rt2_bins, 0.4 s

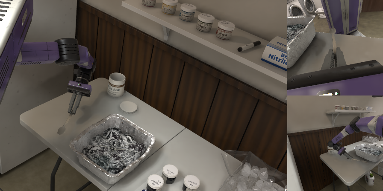R 476 -397 72, -82 23 -53, 28 96 0, 11. Camera -867 -440 1148, 80 -17 -57, -10 -98 15

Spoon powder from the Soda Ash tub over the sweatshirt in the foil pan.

0 171 130 184 122 106 203 255
